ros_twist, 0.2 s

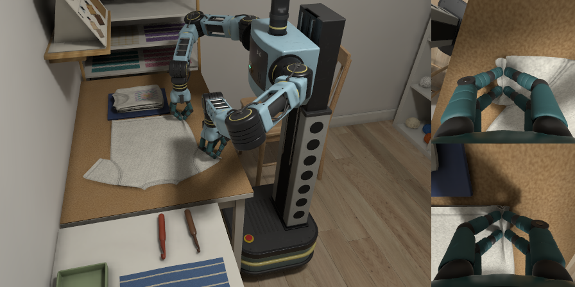R 385 -166 794, 0 0 -100, -100 0 0, 0, tips 19 -10 128, 19 7 128, -19 9 128, -19 -8 128. L 309 117 794, 0 0 -100, 85 52 0, 0, tips 18 9 129, 19 -7 128, -19 -8 129, -19 7 128. Base. Camera 533 1155 1640, -18 -78 -60, -98 22 0

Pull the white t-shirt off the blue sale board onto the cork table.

right_twist: {linear: {x: 0.001, y: 0.000, z: 0.014}, angular: {x: 0.00, y: 0.02, z: -0.02}}
right_gripper: {position: 0.000}
right_thumb: {thumb_x: 0.000, thumb_y: 0.000, thumb_z: 0.000}
right_index: {index_x: 0.000, index_y: 0.000, index_z: 0.000}
right_middle: {middle_x: 0.000, middle_y: 0.000, middle_z: 0.000}
right_ring: {ring_x: 0.000, ring_y: 0.000, ring_z: 0.000}
left_twist: {linear: {x: 0.005, y: -0.001, z: 0.035}, angular: {x: 0.03, y: 0.00, z: 0.00}}
left_gripper: {position: 0.000}
left_thumb: {thumb_x: 0.000, thumb_y: 0.000, thumb_z: 0.000}
left_index: {index_x: 0.000, index_y: 0.000, index_z: 0.000}
left_middle: {middle_x: 0.000, middle_y: 0.000, middle_z: 0.000}
left_ring: {ring_x: 0.000, ring_y: 0.000, ring_z: 0.000}
cmd_vel: {linear: {x: 0.000, y: 0.000}, angular: {z: 0.00}}
